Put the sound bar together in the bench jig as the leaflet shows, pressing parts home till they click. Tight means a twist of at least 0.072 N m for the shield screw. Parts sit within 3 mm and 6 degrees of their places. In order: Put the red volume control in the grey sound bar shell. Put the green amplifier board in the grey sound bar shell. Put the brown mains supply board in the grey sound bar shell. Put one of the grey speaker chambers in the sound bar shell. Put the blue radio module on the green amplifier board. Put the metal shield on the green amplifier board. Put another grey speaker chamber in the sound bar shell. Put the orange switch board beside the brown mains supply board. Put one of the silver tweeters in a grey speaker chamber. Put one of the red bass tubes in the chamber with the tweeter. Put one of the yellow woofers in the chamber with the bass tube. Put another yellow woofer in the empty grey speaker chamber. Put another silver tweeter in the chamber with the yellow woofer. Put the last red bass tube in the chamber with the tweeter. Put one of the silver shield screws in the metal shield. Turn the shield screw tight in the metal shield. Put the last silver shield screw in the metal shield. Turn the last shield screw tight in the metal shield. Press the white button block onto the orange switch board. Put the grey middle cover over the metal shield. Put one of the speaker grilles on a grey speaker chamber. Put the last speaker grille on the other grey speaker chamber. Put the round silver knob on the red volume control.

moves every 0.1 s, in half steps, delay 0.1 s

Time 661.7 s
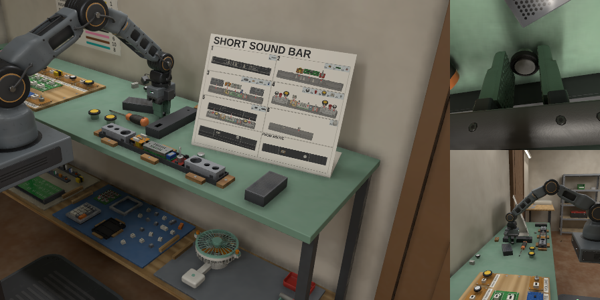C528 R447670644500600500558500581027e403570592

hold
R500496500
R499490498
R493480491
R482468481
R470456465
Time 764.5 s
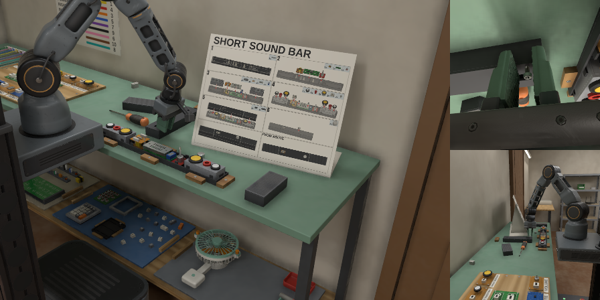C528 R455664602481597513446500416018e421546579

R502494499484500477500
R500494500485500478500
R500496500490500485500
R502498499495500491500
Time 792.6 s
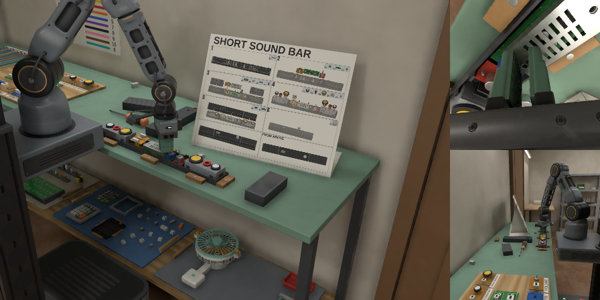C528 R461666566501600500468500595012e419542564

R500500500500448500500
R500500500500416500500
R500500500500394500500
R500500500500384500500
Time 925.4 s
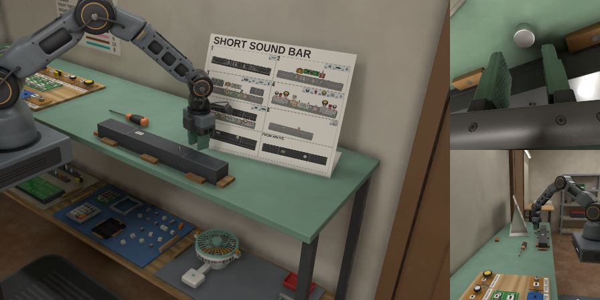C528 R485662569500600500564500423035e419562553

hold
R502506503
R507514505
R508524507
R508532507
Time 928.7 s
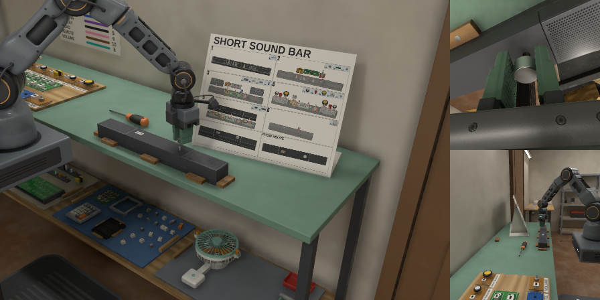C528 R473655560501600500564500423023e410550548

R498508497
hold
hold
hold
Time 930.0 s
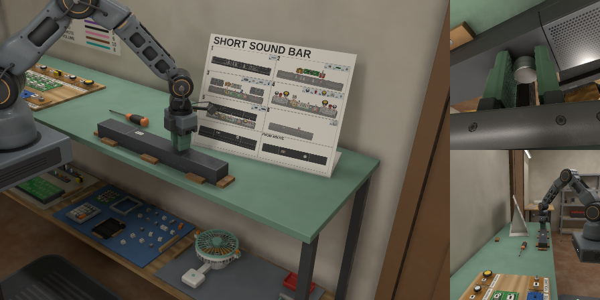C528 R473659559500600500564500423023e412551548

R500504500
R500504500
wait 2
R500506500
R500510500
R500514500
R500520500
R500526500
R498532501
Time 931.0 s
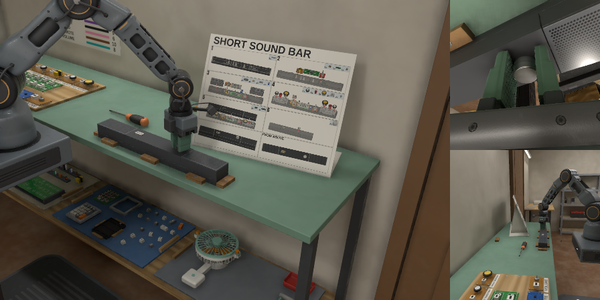C528 R473660559501600500564500423023e412552549

R498534501
hold
R497526500
R499520498
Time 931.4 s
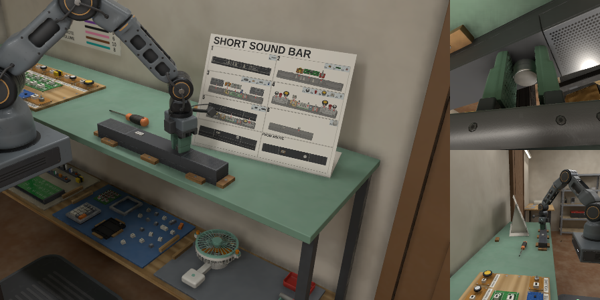C528 R473661559501600500563500423023e413553549

R499514498
R497508500
R497506500
R497502500
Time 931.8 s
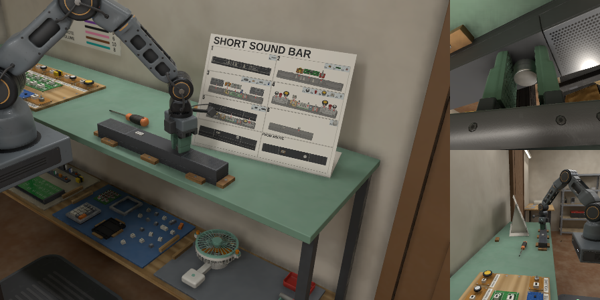C528 R473661559501600500564500423023e412552549

hold
R500502500
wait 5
R500502500500500500510
hold
hold
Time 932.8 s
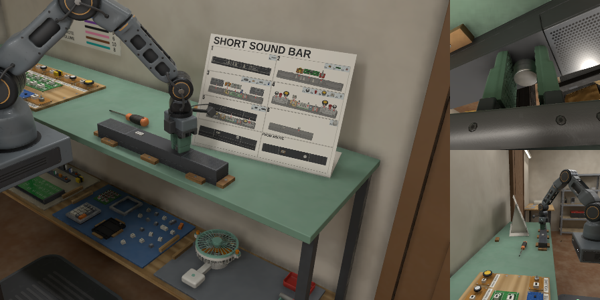C528 R473661559500600500564500423023e412552549

hold
hold
R498498501
R498492501
R500482500
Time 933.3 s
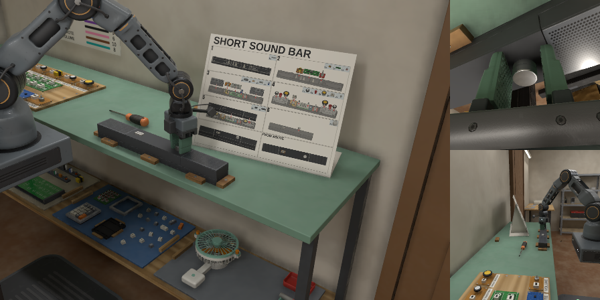C528 R473661559500600500564500423033e412552548

R500476500
R500476500
R500476500
R502480499
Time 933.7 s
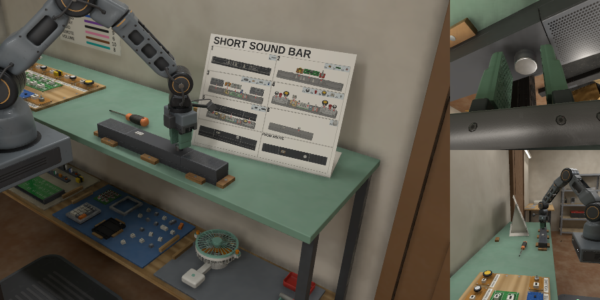C528 R473657559500600500564500423033e410550548

R500488500
R500494500
hold
hold
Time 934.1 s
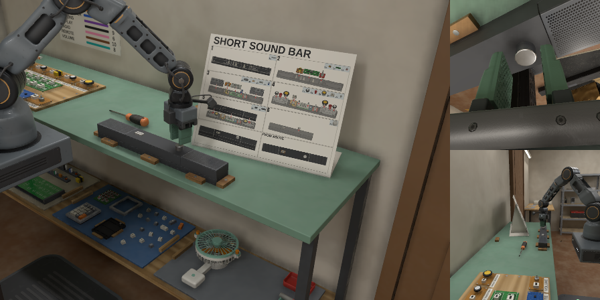C528 R473653559500600500564500423033e409549548

hold
R500488500
R497474500500500500540
R492452499500500500540
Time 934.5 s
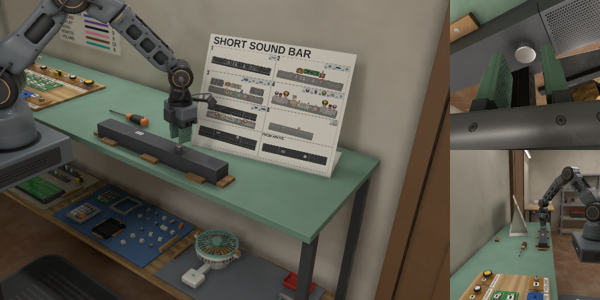C528 R473653559500600500564500423033e408548548

R489436499498500501540
R485428497498500501540
R482436496500500500537
R483456498
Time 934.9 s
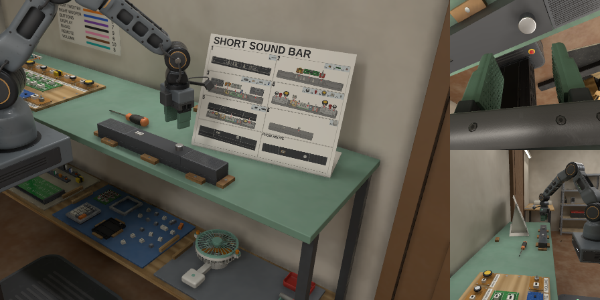C528 R470638559500600500564500423057e401542547

R489476499
R494492499
hold
hold
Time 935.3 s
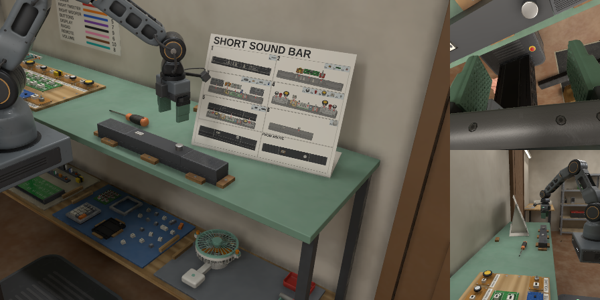C528 R468633558500600500564500423080e396539546

hold
hold
hold
hold
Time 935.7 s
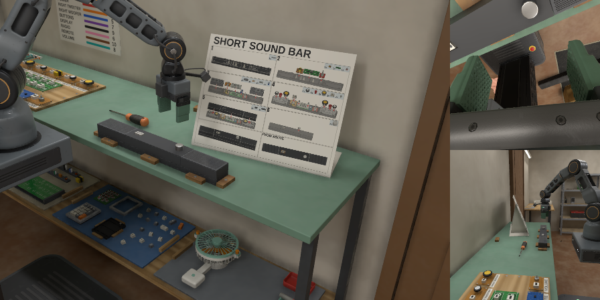C528 R468634558500600500564500423080e396539546

hold
hold
hold
hold
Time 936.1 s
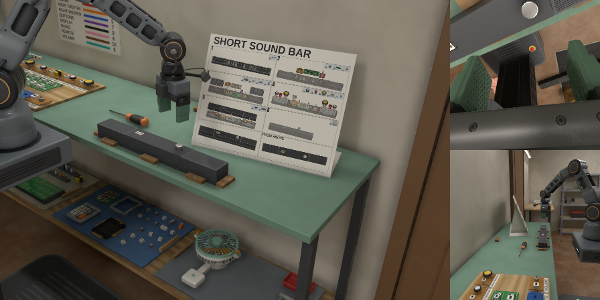C528 R468634558500600500564500423080e396539546

done
